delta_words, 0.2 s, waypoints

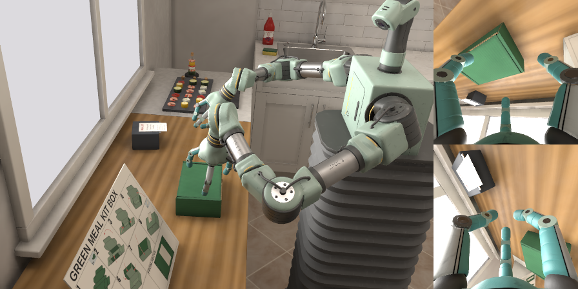R -37 739 1519, -63 78 0, 54 44 -71, 31, tips 0 -24 146, 20 12 146, -20 12 147. L 4 720 1115, -16 95 26, -7 25 -96, 115, tips 0 66 147, 57 -33 147, -57 -33 146. Base. Camera 1765, 2 48 88, 100 -5 0

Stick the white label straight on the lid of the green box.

R left 13 down 2 away 18 tipaway 7 ccw 6 tipleft 8 open 1t500500500i500500500m500500500 L right 1 tipaway 0 open 1t500501500i500500500m500500500
